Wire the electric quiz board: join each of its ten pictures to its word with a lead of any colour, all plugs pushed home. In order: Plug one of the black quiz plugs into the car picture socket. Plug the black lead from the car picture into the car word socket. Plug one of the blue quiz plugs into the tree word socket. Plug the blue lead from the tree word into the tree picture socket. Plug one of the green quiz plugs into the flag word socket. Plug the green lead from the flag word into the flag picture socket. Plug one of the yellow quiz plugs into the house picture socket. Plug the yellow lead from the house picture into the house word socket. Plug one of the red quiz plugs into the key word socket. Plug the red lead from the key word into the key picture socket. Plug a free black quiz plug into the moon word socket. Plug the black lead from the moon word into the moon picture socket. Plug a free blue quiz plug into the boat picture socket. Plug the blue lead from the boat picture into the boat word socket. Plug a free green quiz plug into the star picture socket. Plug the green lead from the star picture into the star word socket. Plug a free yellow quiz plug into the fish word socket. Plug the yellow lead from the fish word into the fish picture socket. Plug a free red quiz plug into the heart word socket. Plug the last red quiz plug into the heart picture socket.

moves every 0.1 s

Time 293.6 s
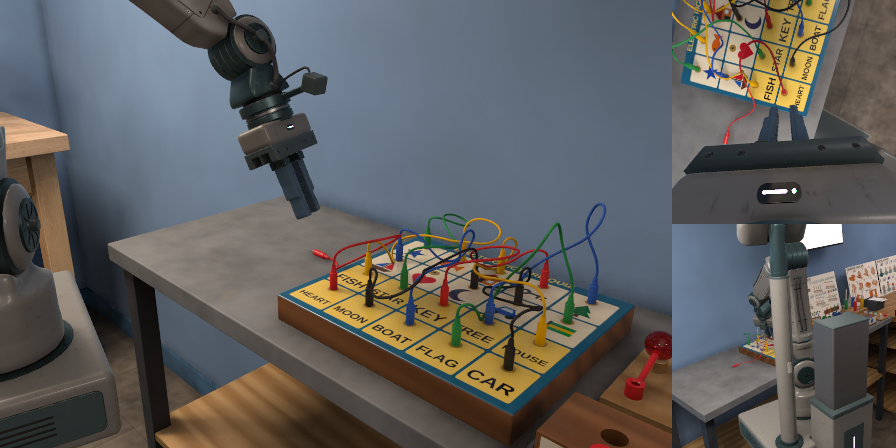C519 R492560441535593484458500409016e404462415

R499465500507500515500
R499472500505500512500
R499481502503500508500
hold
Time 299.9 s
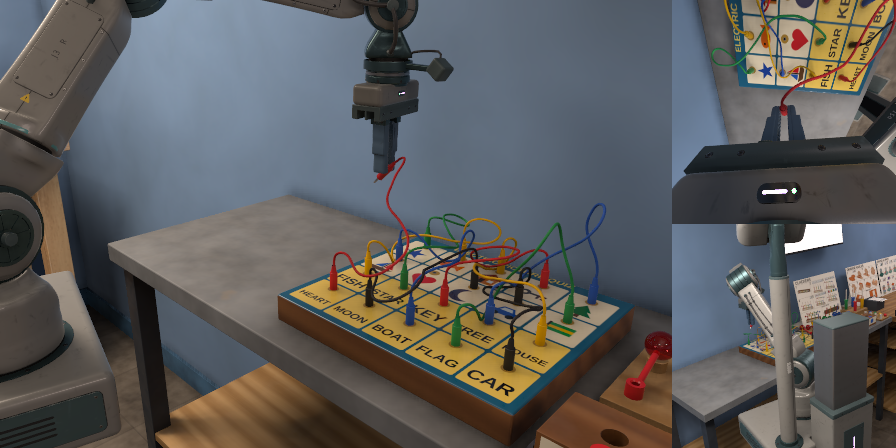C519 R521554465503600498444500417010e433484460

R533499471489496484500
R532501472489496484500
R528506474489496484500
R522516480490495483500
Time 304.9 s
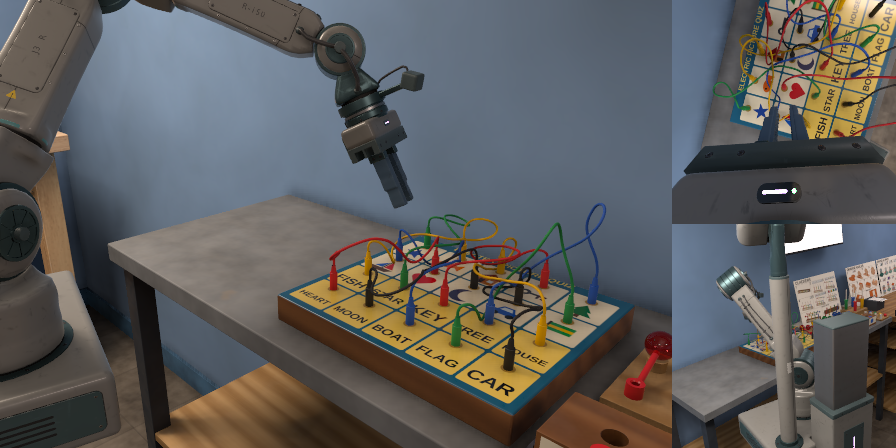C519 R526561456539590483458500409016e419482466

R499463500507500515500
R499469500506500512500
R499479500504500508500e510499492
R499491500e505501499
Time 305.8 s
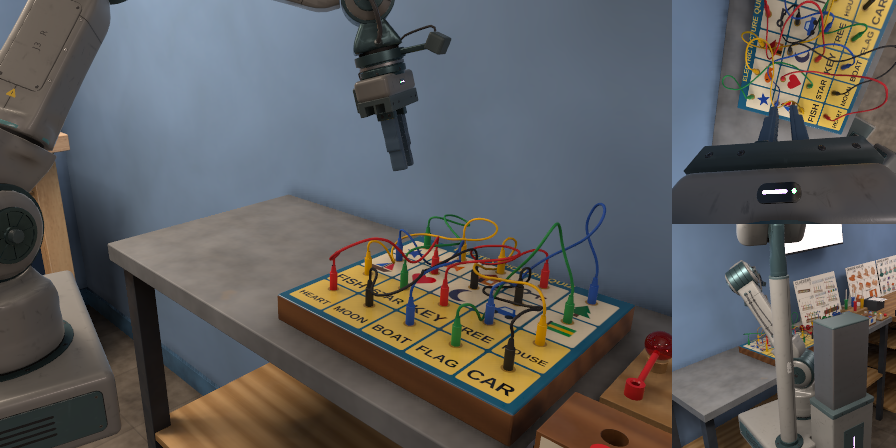C519 R525549456524596489458500409027e425479458

R486481486500500500540
R481475481500500500540
R479471479500500500540
R480471480500500500519
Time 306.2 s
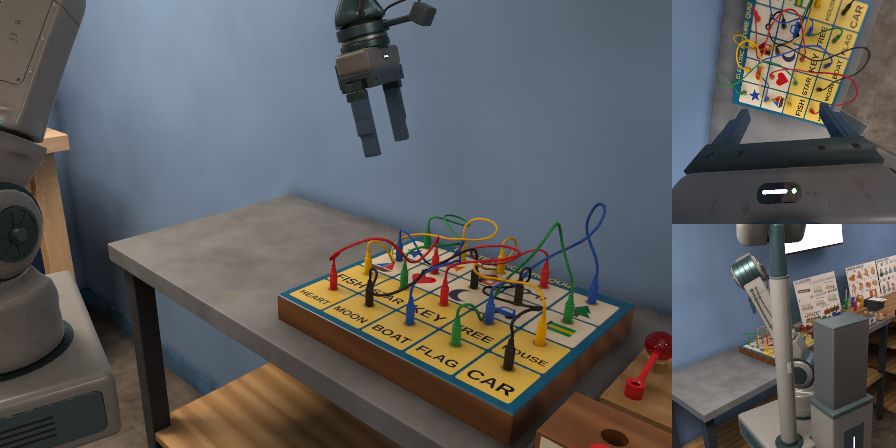C519 R519539448525596489458500409100e417473451

R484478484
R489486489
R495494495
R499498499
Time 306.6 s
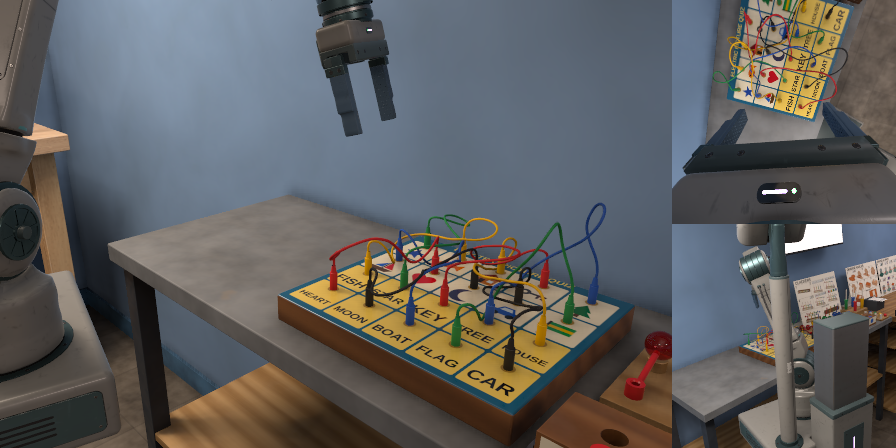C519 R514532443525596489458500409110e412469444

hold
hold
hold
hold
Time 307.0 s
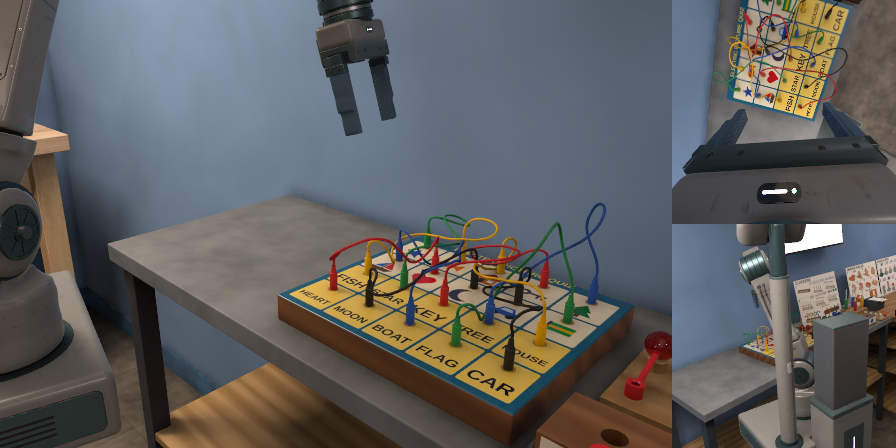C519 R514532443525596489458500409110e412469444

hold
hold
hold
hold
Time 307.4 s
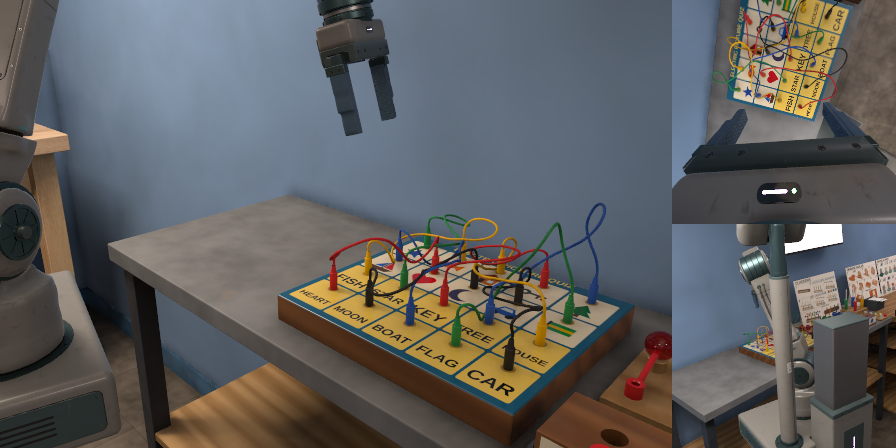C519 R514532443525596489458500409110e412469444

hold
hold
hold
hold
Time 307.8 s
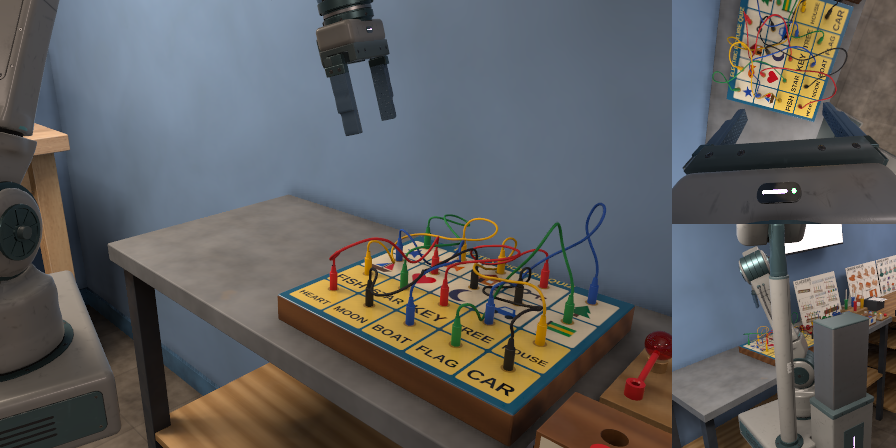C519 R514532443525596489458500409110e412469444

done
